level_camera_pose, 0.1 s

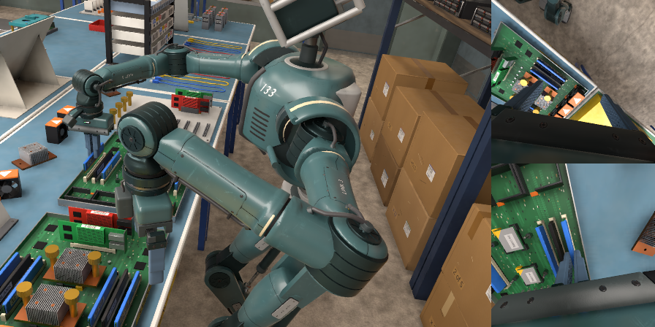R -361 624 1043, 1 100 -1, -100 1 10, 6. L -98 461 497, 0 100 0, 37 0 -93, 110. Base. Camera 679, 6 50 86, 99 -12 0
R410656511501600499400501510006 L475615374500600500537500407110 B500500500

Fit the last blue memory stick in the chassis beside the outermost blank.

R410657511501600499400501510000
